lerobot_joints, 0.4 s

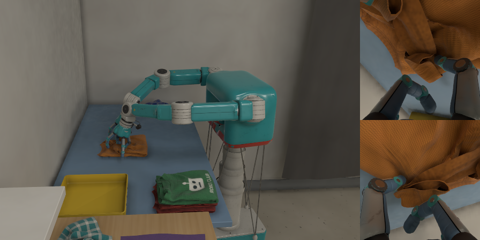R joints 91 25 -87 62 77 -68 46, 634 -83 43, 36 -3 -93, 91 25 34, 66, tips 0 -39 123, -17 0 79, 0 40 123, -98 0 106. L joints 93 19 -87 53 81 -64 71, 646 46 46, 37 -3 -93, -90 -25 -35, 66, tips 0 40 123, -17 0 79, 0 -40 123, -98 0 106. Torso joints 354. Base. Camera 662 1477 786, -21 -90 -38, -98 21 4
{"right_j1.pos": 91.2, "right_j2.pos": 25.1, "right_j3.pos": -86.6, "right_j4.pos": 61.9, "right_j5.pos": 77.1, "right_j6.pos": -67.7, "right_j7.pos": 45.9, "right_grip.pos": 52, "right_thumb_x.pos": 0.0, "right_thumb_y.pos": -39.5, "right_thumb_z.pos": 123.2, "right_index_x.pos": -17.3, "right_index_y.pos": 0.0, "right_index_z.pos": 78.9, "right_middle_x.pos": 0.0, "right_middle_y.pos": 39.6, "right_middle_z.pos": 123.3, "right_ring_x.pos": -98.1, "right_ring_y.pos": 0.0, "right_ring_z.pos": 106.4, "left_j1.pos": 92.5, "left_j2.pos": 19.2, "left_j3.pos": -86.8, "left_j4.pos": 52.9, "left_j5.pos": 80.9, "left_j6.pos": -64.2, "left_j7.pos": 70.6, "left_grip.pos": 52, "left_thumb_x.pos": 0.0, "left_thumb_y.pos": 39.7, "left_thumb_z.pos": 123.0, "left_index_x.pos": -17.1, "left_index_y.pos": 0.0, "left_index_z.pos": 79.3, "left_middle_x.pos": 0.0, "left_middle_y.pos": -39.5, "left_middle_z.pos": 123.2, "left_ring_x.pos": -98.1, "left_ring_y.pos": 0.0, "left_ring_z.pos": 106.3, "t1.pos": 353.9, "forward.pos": 0.0, "left.pos": 0.0, "turn_left.pos": 0.0}

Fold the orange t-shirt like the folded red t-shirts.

{"right_j1.pos": 90.8, "right_j2.pos": 21.0, "right_j3.pos": -87.4, "right_j4.pos": 53.0, "right_j5.pos": 70.7, "right_j6.pos": -61.6, "right_j7.pos": 45.7, "right_grip.pos": 52, "right_thumb_x.pos": 0.0, "right_thumb_y.pos": -39.6, "right_thumb_z.pos": 123.2, "right_index_x.pos": -17.3, "right_index_y.pos": 0.0, "right_index_z.pos": 79.5, "right_middle_x.pos": 0.0, "right_middle_y.pos": 40.0, "right_middle_z.pos": 123.3, "right_ring_x.pos": -97.8, "right_ring_y.pos": 0.0, "right_ring_z.pos": 106.4, "left_j1.pos": 92.0, "left_j2.pos": 16.5, "left_j3.pos": -88.0, "left_j4.pos": 46.8, "left_j5.pos": 73.9, "left_j6.pos": -56.2, "left_j7.pos": 70.0, "left_grip.pos": 52, "left_thumb_x.pos": 0.0, "left_thumb_y.pos": 39.0, "left_thumb_z.pos": 123.0, "left_index_x.pos": -17.3, "left_index_y.pos": 0.0, "left_index_z.pos": 79.5, "left_middle_x.pos": 0.0, "left_middle_y.pos": -39.5, "left_middle_z.pos": 123.1, "left_ring_x.pos": -98.3, "left_ring_y.pos": 0.0, "left_ring_z.pos": 106.1, "t1.pos": 353.9, "forward.pos": 0.1, "left.pos": 0.0, "turn_left.pos": 0.0}
